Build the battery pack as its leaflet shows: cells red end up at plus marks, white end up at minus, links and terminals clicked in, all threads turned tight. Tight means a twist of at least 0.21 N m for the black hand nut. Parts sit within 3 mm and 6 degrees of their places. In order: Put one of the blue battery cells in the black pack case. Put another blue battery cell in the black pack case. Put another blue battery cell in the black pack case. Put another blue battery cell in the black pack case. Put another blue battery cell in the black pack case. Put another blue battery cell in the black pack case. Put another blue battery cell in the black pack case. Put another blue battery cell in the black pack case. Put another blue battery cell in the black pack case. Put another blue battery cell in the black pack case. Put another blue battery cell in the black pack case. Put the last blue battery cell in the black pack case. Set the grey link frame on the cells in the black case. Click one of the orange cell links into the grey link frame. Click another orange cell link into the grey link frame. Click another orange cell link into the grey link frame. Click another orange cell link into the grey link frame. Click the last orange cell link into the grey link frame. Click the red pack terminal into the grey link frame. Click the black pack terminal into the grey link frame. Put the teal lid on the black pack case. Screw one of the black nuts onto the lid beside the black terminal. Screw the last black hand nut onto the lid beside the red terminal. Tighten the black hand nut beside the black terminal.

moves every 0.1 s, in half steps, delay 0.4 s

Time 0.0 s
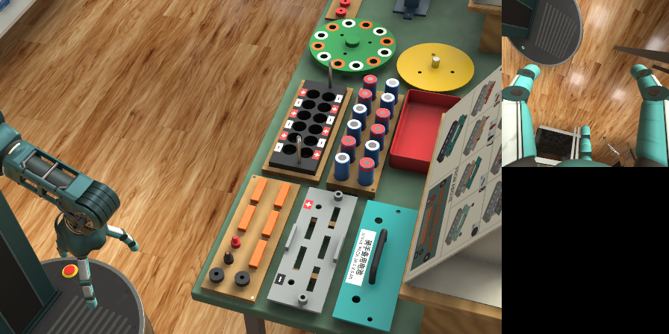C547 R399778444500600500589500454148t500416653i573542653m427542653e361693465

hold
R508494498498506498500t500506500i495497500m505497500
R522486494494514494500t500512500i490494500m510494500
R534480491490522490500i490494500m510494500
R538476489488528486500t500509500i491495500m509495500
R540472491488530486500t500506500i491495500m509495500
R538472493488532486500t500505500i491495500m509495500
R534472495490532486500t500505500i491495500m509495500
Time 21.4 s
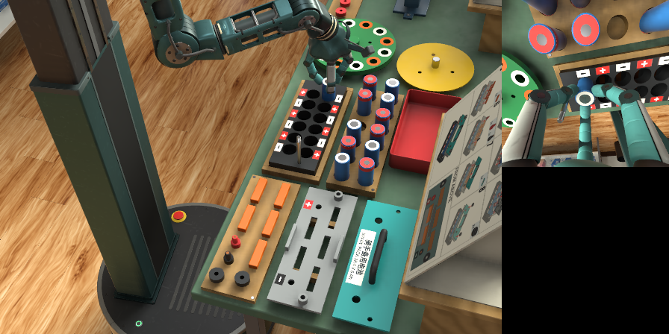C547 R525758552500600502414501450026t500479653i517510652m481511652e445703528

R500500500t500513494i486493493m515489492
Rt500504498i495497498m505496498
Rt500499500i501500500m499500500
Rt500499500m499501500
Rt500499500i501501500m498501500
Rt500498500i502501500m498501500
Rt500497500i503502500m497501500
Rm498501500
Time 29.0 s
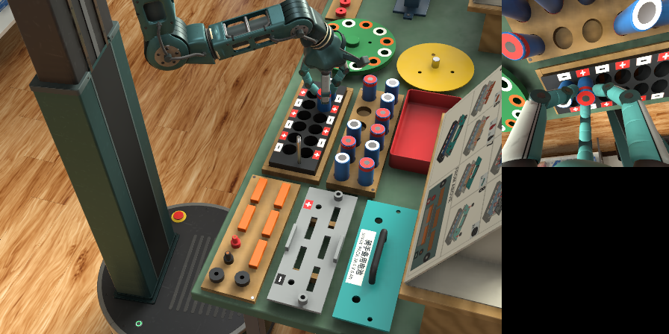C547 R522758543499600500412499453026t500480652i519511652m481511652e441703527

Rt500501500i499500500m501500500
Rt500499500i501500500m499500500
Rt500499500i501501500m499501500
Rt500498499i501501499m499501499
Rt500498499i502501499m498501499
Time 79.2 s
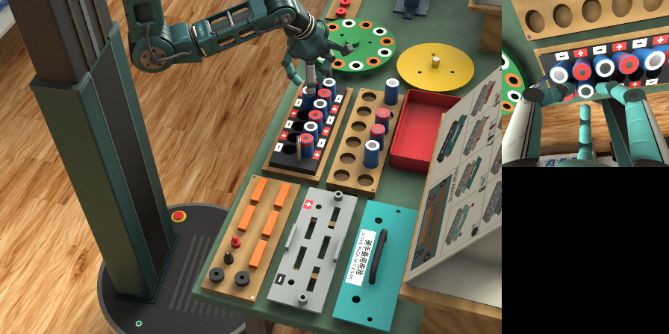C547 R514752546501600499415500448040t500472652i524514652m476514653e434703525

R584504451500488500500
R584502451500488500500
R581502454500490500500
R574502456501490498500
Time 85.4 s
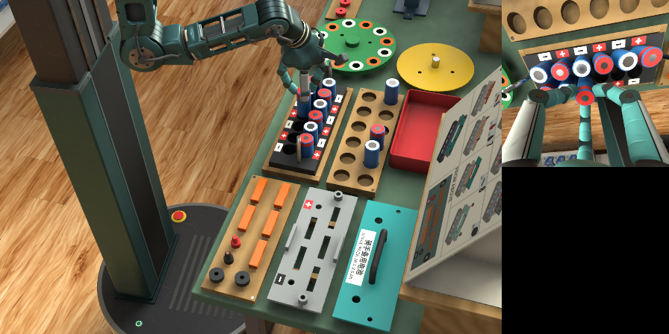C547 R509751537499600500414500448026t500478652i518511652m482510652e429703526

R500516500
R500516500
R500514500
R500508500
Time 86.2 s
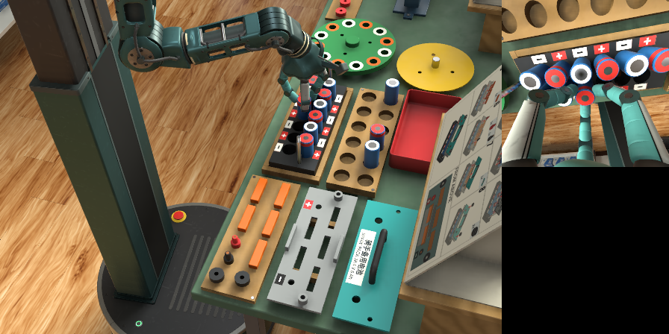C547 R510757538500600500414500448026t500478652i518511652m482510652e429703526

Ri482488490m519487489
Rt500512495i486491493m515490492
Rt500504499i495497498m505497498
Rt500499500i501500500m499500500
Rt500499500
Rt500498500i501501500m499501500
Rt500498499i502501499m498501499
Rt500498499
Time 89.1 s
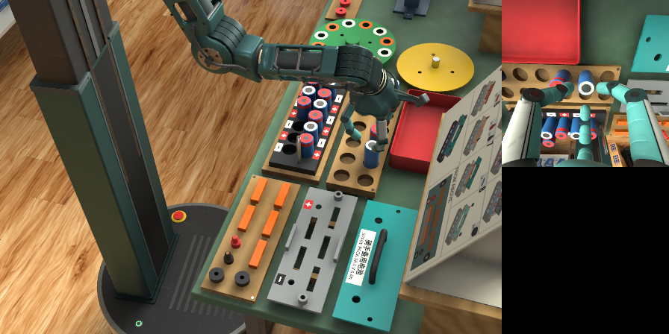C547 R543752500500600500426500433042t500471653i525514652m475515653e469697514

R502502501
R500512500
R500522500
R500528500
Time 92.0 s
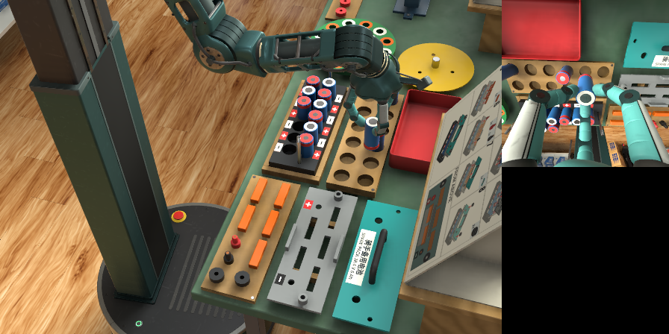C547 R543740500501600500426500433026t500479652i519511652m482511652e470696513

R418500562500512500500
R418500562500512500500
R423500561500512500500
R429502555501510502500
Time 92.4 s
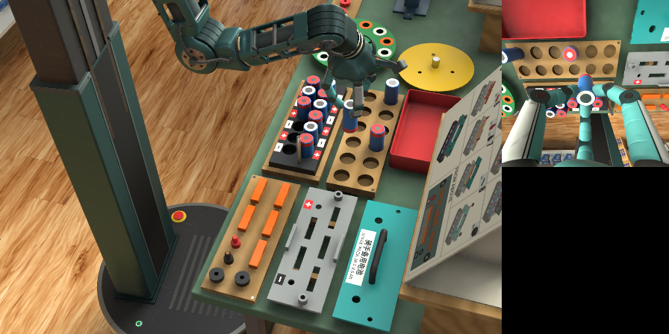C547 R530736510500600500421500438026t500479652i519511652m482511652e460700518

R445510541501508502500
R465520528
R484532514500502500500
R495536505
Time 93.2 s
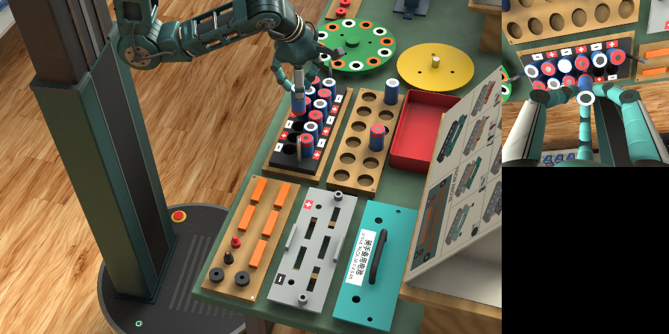C547 R506741529500600499414500448026t500479652i519511652m482511652e429703527

R500510500
R500520500
R500526500
R500526500
R500522500
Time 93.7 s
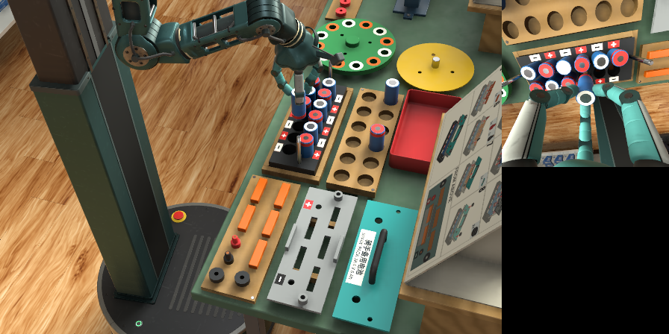C547 R506743529500600500414500448026t500479652i519511652m482511652e428703527

R500518500
R500514500
R500512500
R500510500
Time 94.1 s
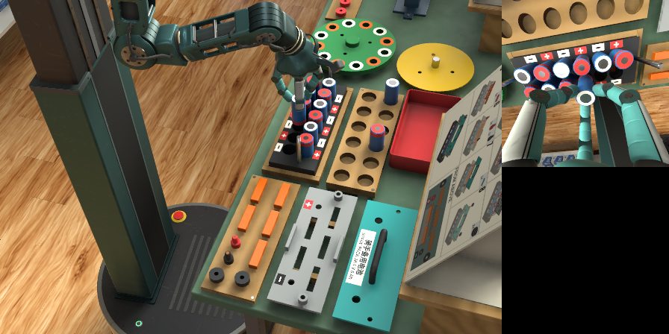C547 R506749529500600500414500448026t500479652i519511652m482511652e427703528

R500512500
R500514500
R500516500
R500516500
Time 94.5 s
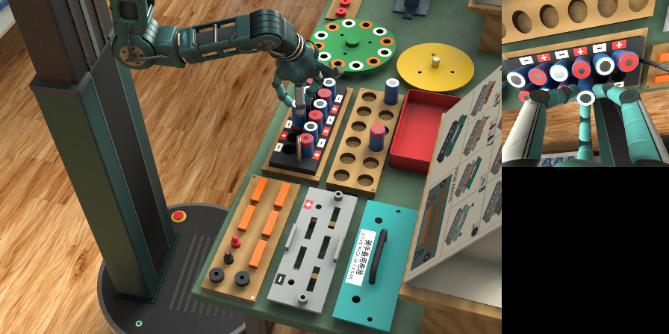C547 R506752529500600500414500448026t500479652i519511652m482511652e426703528

R500514500
R500508500
R500506500
hold
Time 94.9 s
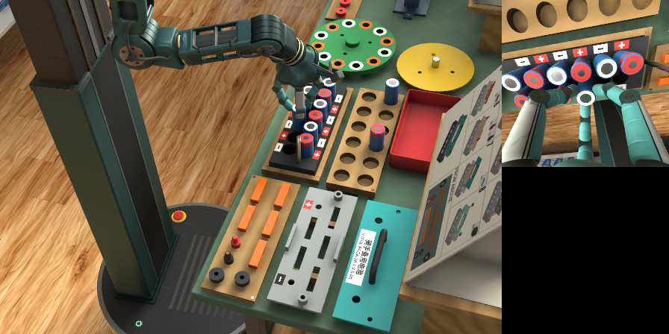C547 R506756529500600500414500448026t500479652i519511652m482511652e426702528

hold
hold
Rt500508497i489494495m511494495
Rt500499500i499500500m501500500
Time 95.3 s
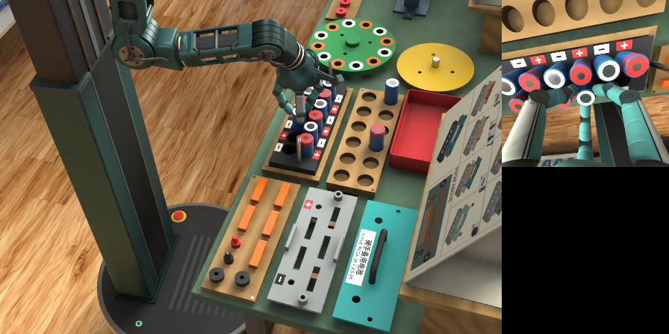C547 R507758529500600500414500448026t500479652i519511652m482511652e426702528

Ri501500500m499500500
Rt500499500i501501500m499501500
Rt500499499i502501499m499501499
Rt500498499i502501499m498501499
Rt500497500i503502500m497502500
Ri502501500m498501500
R500492500m498501500
R500476500t500499500
R504464499t500497500i502501500m498501500
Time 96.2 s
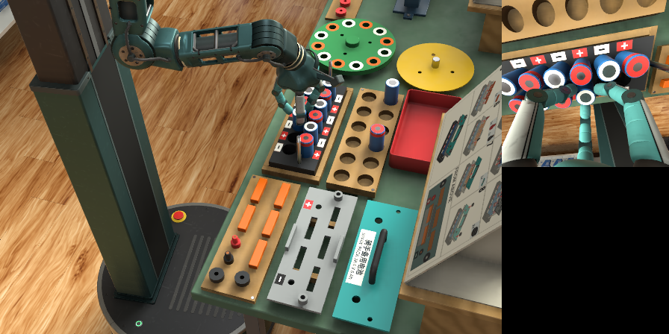C547 R507758529500600500414500448032t500476652i522513652m479512652e426702528

R512464495499498502500m498501500
R528474489499496502500
R549490480500494500500
R568502471500492500500
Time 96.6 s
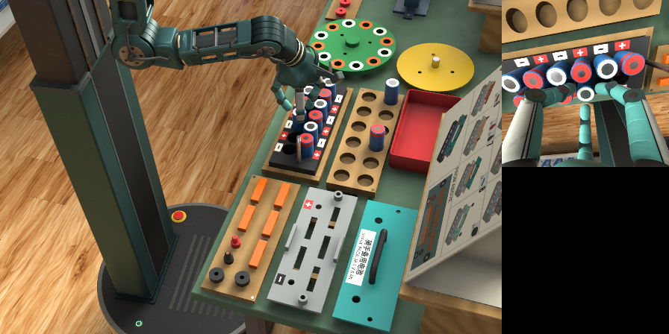C547 R507755529500600500414500448037t500474652i523513652m477513652e426702528

R582504465500490500500
R589504465500488500500
R589504463500488500500
R587502464500488500500
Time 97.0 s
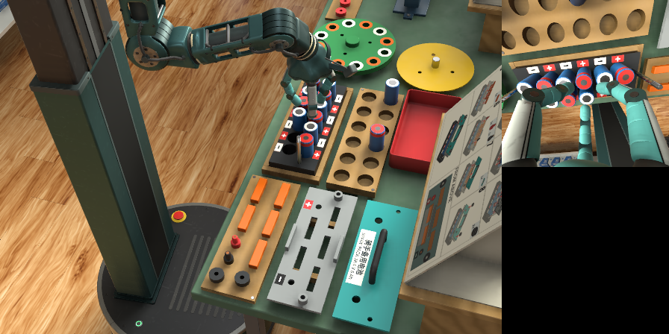C547 R514750525500600500416500445041t500471653i525514652m475514652e434703527

R582502465501488498500
R570502472501490498500
R552502477501494498500
R530500488501496498500
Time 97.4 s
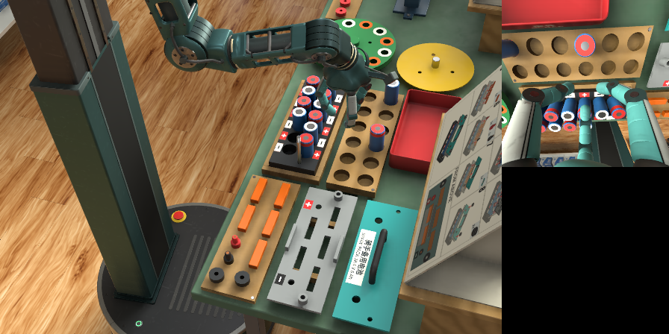C547 R533751517499600500421499438041t500471653i525514652m475514652e454702523

R512500495
hold
hold
R499512502
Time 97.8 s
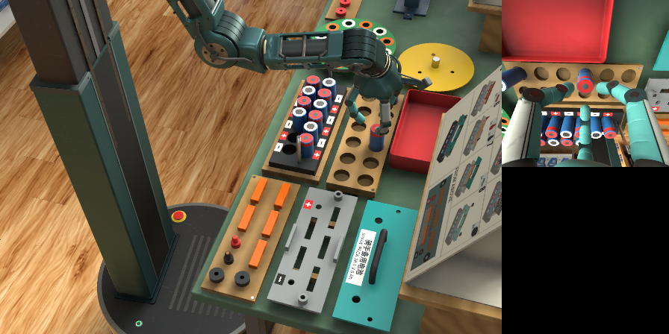C547 R547752512499600500426500433041t500471653i525514652m475514652e470697518

R500524500
R500528500
R500526500
R499516502
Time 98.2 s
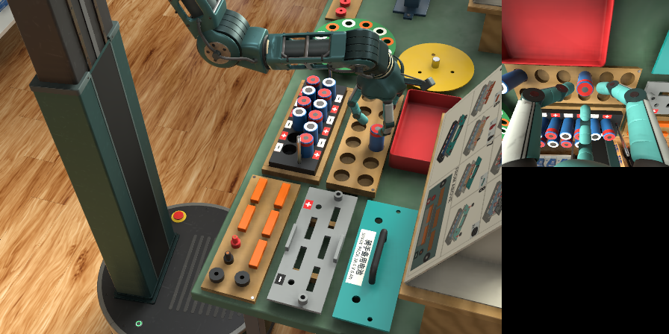C547 R548752512500600500426500433041t500471653i525514652m475514652e471696517

hold
hold
Rt500503500i498499500m502499500
Rt500505500i496498500m504498500
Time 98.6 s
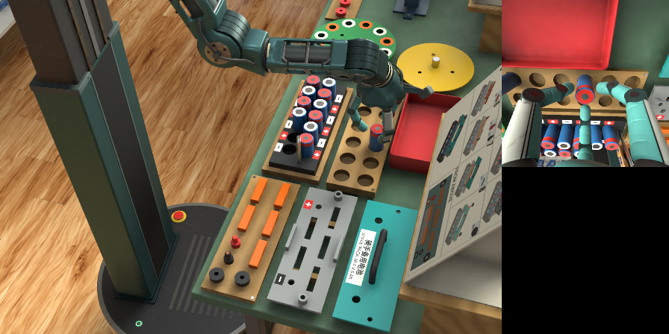C547 R548758512500600500426500433041t500471653i525514652m475514652e471696517

Rt500505500
Rt500505500i496498500m504498500
Rt500505500i496498500m504498500
Rt500503500i496498500m504498500
Rt500499500i499500500m504498500
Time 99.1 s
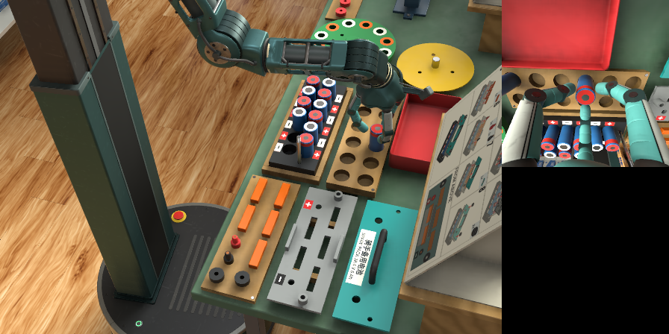C547 R548758512500600500426500433036t500475653i523513652m477513652e471696517

Rt500505498i495497498m504497498
Rt500511495i488493494m512493494
Rt500517492i482489490m517490490
R500496500t500513495i485491493m513492493
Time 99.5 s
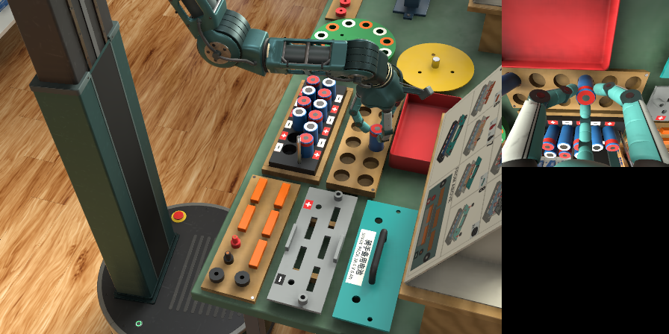C547 R548758512500600500426500433029t500478653i520512653m480511653e471696517

R500480500t500512495
R500460500
R502436499
R500420500i485491492m514492493
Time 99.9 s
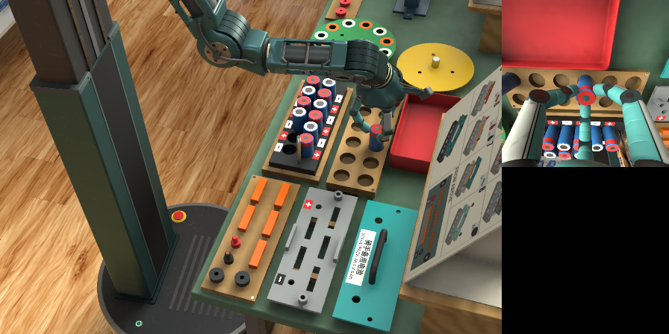C547 R548758512500600500426500433026t500479652i519511652m482511652e471696517

R494422500t500514494i483490491m516491492
R482438503499502502500t500516493i481488489m518490490
R459462507499506502500i480488489m519489489
R437482511500508500500i480488489
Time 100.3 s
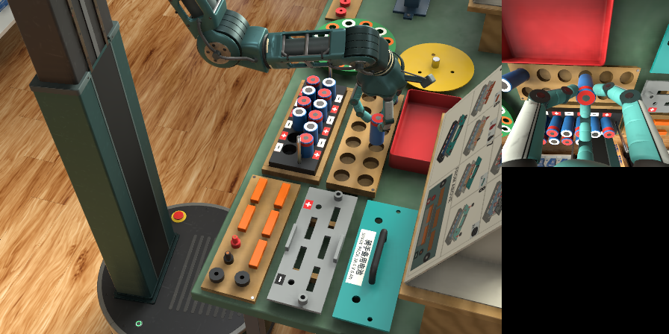C547 R548748512500600500426500433026t500479652i519511652m482511652e471696517

R417494514500510500500
R404498517499512502500
R400500518499512502500
R401500518500512500500
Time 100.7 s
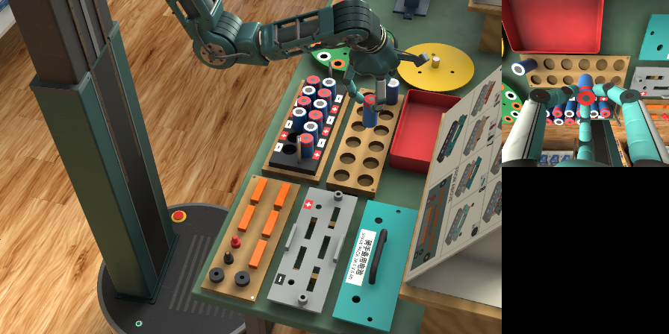C547 R542737513500600500424500435026t500479652i519511652m482510652e469697518

R406500517500512500500
R415502516499510502500
R435510511501508502500
R459520507
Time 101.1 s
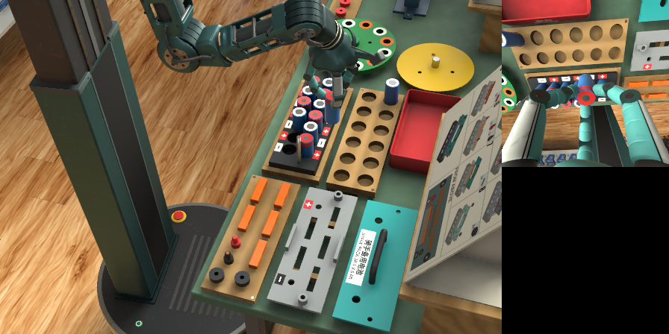C547 R519736517501600500418500443026t500479652i519511652m482510652e445703524

R481532503499502502500
R494538500
R499524502
R500508500
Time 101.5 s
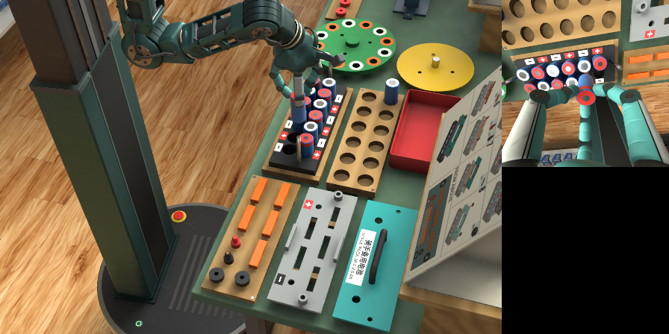C547 R505737519500600500415500448026t500479652i519511652m482510652e432703528

hold
R500498500
R499500502
R501508502
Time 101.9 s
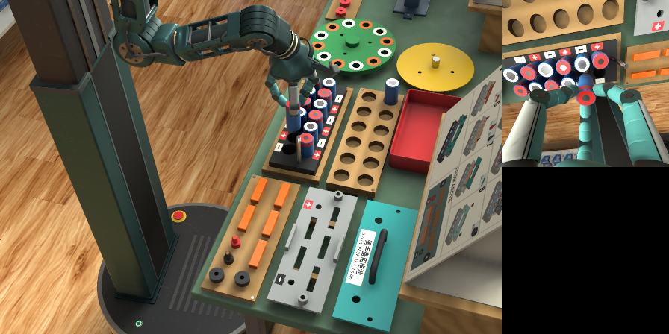C547 R503743520499600500415499448026t500479652i519511652m482510652e427703530

R501518502498500499500
R501526502
R499528502
R500522500
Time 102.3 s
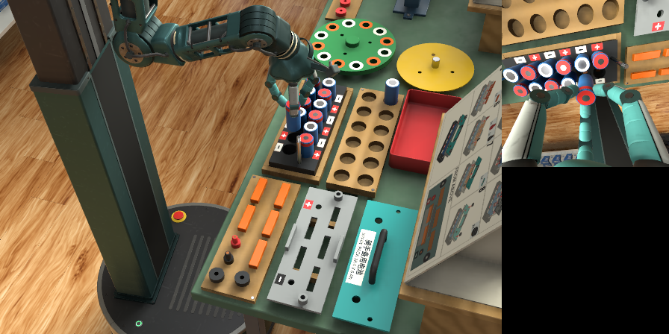C547 R503744520500600500414500448026t500479652i519511652m482510652e427703530

R500516500
R500514500
R500512500i481487489
R500512500i481487489
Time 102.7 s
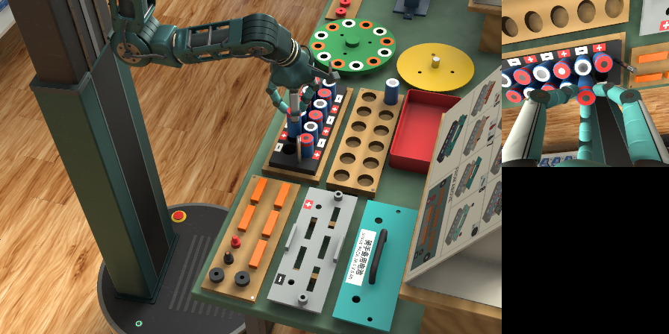C547 R503749520500600499415499448026t500479652i519511652m482510652e426702530

R498512499i481487489
R500514500i481487489
R500516500i481487489
R500516500i481487489
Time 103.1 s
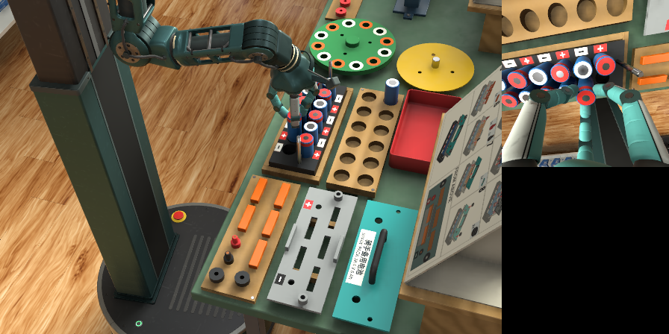C547 R503753520500600499415499448026t500479652i519511652m482510652e425702530

R500514500i481487489
R500510500i481487489
Ri481487489
Ri481487489
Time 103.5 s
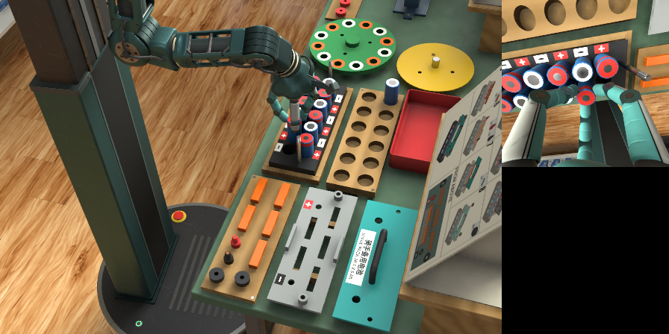C547 R503756520500600499415499448026t500479652i519511652m482510652e425702530

R500500500i481487489
Ri481487489
Ri481487489
R500500500t500512495i485490492m514492493
Rt500504499i495496498m505497498
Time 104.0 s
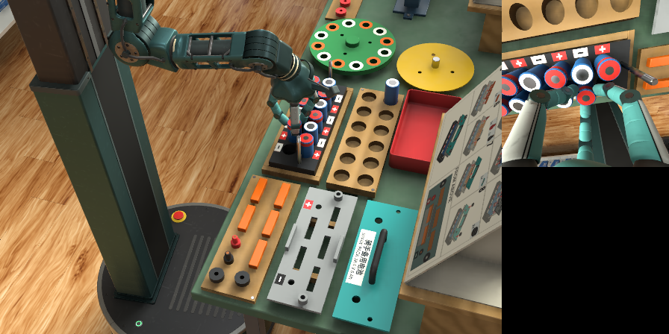C547 R503758520500600499414499448026t500479652i519511652m482510652e425702530

Rt500499500i501500500m499500500
Rt500499500i501501500
Rt500498500i501501500m499501500
Rt500498500i502501500m498501500
Rt500497499i502501499m497501499
hold
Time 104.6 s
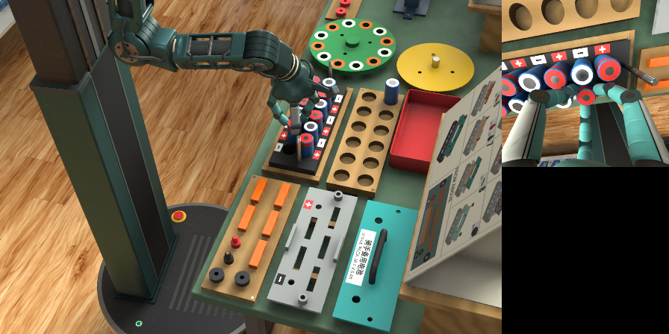C547 R503758520500600499414499448029t500478653i521512653m481511652e425702530

Rm499501500
hold
R500496500
R500480500i499500500
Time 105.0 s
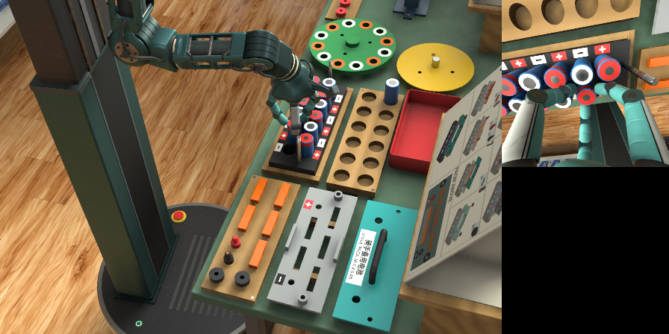C547 R503758520500600499414499448034t500475652i523513652m479512652e425702530

R501464502t500497501i501501501m498501500
R512462508
R527472514500498500500
R551486525502494501500t500499500i501501500
R573498535502492501500m499501500
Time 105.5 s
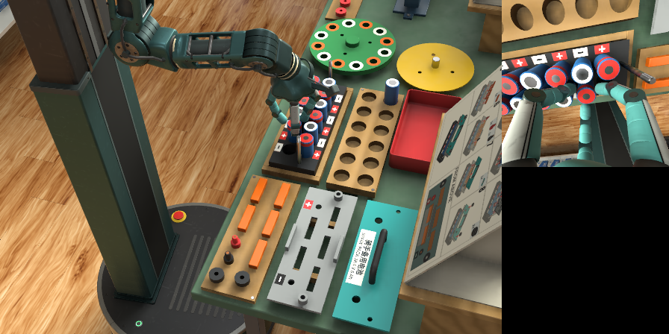C547 R503756520500600499415499448036t500474652i523513652m478513652e425702530

R588502541500492500500
R595504545500492500500
R597502548502492501500
R595502547501490498500
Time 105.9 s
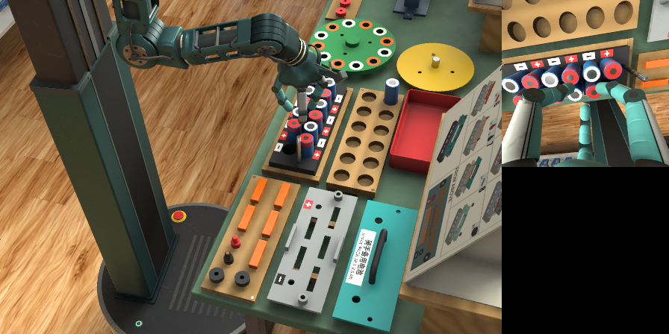C547 R509750523500600499416500446040t500472653i524514653m476514652e431703528

R595502545501490498500
R595502545502492499500
R595502545502492499500
R588502543501492498500
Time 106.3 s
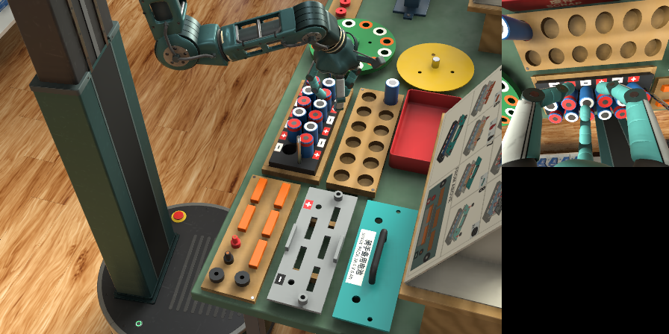C547 R529751533499600499419499441041t500471652i525514652m475514652e450703526

R569502534501492498500
R547502524
R524500511501498498500
hold
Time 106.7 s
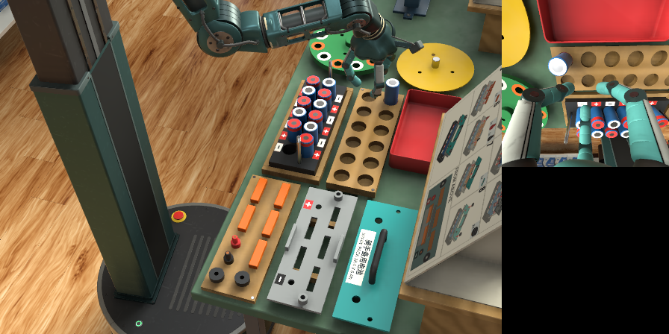C547 R550752543499600500423499436041t500471652i525514652m475514652e471697528

hold
hold
hold
R500512500
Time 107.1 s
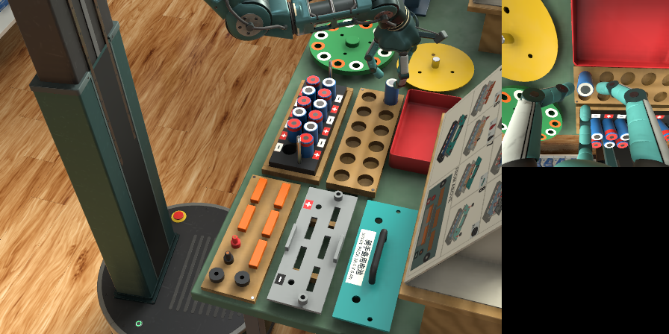C547 R561752549499600499426499433041t500471652i525514652m475514652e483691531

R500524500
R500528500
R500526500
R500516500
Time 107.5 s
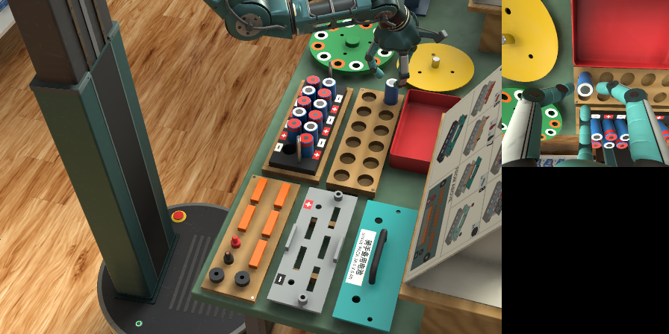C547 R561752548500600500426500433041t500471652i525514652m475514652e483691530

hold
hold
Rt500503500i498499500m502499500
Rt500505500i496498500m504498500
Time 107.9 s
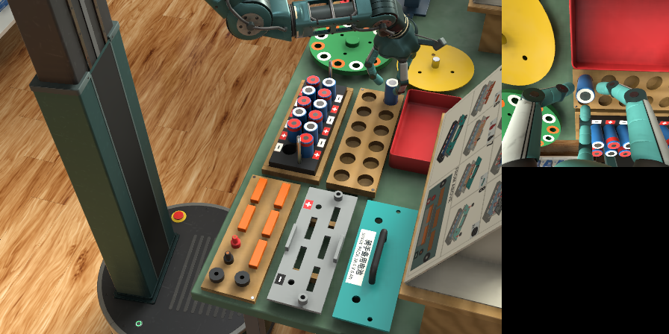C547 R561757548500600500426500433041t500471652i525514652m475514652e483690530

Rt500505500
Rt500505500i496498500m504498500
Rt500505500i496498500m504498500
Rt500505500i496498500m504498500
Rt500499500i499500500m501499500
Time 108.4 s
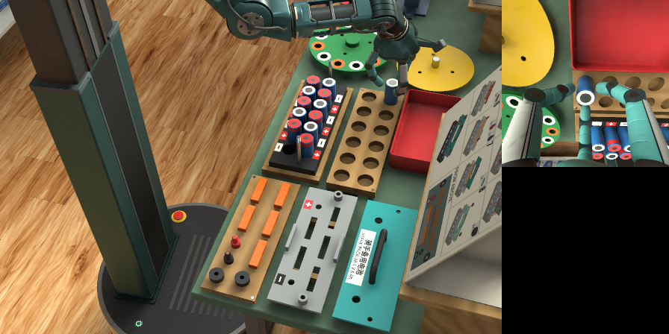C547 R561758548500600500426500433037t500474652i524514652m476514652e483690530

Rt500506497i492496496m507496496
Rt500513494i485491492m515492492
Rt500518492i479488489m520489489
R500496500i480489489
R500480500
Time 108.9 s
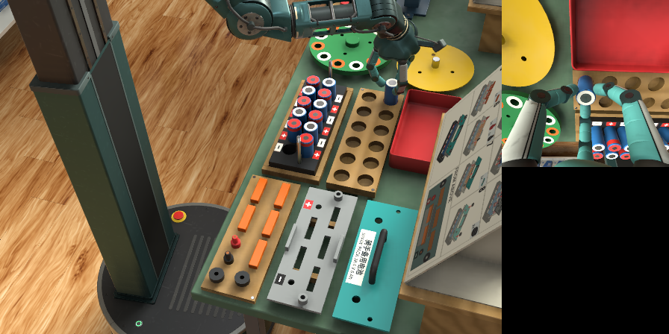C547 R561758548500600500426500433030t500477653i520512653m480512653e483690530

R500458500
R500432500
R498416499
R491422495
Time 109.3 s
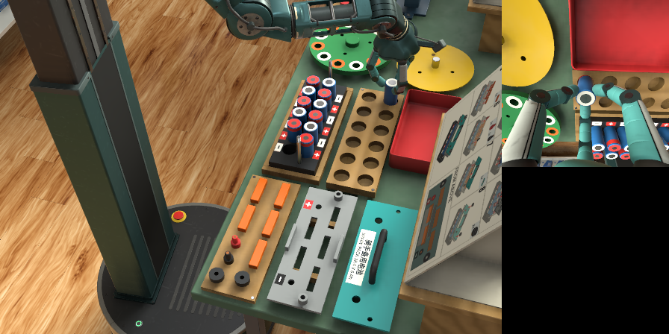C547 R561758548500600500426500433026t500480652i519511652m481511652e483691530

R480440488500502500500
R459466474499504502500
R440484462499506502500
R422496453500506500500
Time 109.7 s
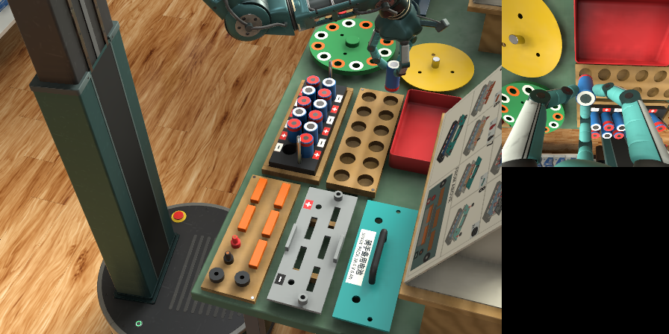C547 R561743548501600500426500433026t500480652i519511652m481511652e482691530

R413498447500508500500
R409500446499508502500
R409500446499508502500
R412502444499508502500
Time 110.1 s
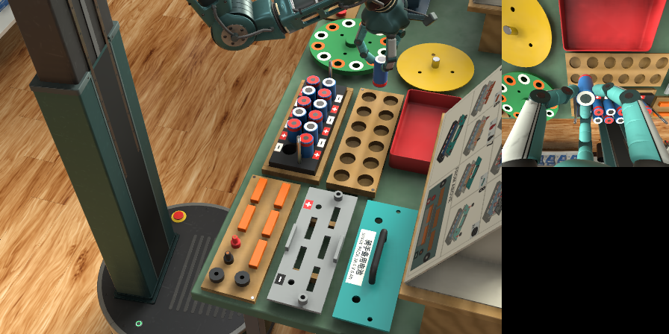C547 R549736541501600500423500436026t500480652i519511652m481511652e471697527

R412500444499508502500
R411500446499508502500
R411500446499508502500
R413500447499508502500
